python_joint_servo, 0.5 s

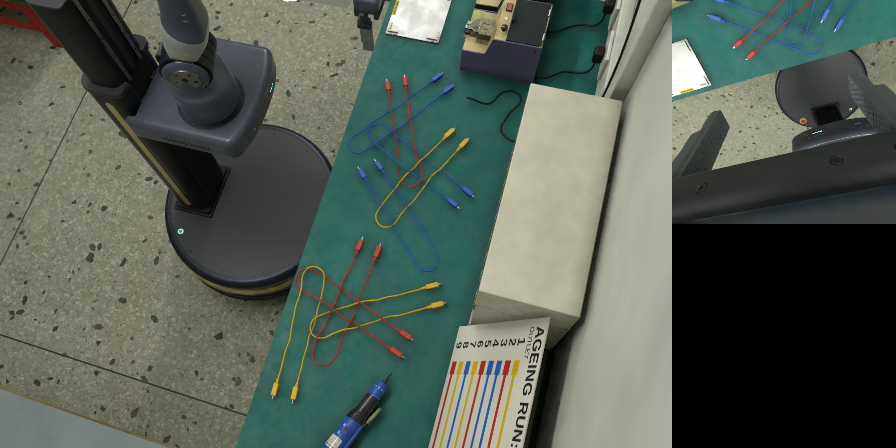R joints -15 17 74 0 89 15, 458 108 1161, 0 0 -100, 0 -100 0, 110. Torso joints 510. Base. Camera 753 -694 2248, -21 32 -92, 95 29 -11
arm.servo_j([-0.265, 0.293, 1.299, -0.001, 1.551, 0.265])
arm.gripper.move(0.110)
torso.move(0.510)
base.move(0.000, 0.000, 0.000)

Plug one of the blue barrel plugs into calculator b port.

arm.servo_j([-0.264, 0.293, 1.299, -0.001, 1.550, 0.264])
torso.move(0.474)
